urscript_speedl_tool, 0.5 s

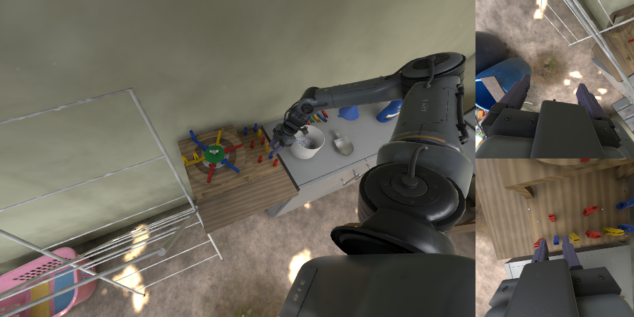R 167 736 448, -32 94 -13, -38 0 93, 30. L -275 280 -176, 0 100 0, 58 0 82, 94. Base. Head -55 62. Camera 834, 0 88 47, 100 0 0

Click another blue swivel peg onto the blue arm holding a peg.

speedl(in_tool([-0.005, 0.001, 0.008, 0.00, 0.00, 0.00]), a=5) # right
rq_move(173) # right
speedl(in_tool([0.000, 0.000, 0.000, 0.00, 0.00, 0.00]), a=5) # left
rq_move(0) # left
set_base([0.000, 0.000, 0.000])
set_head([0.00, 0.00])
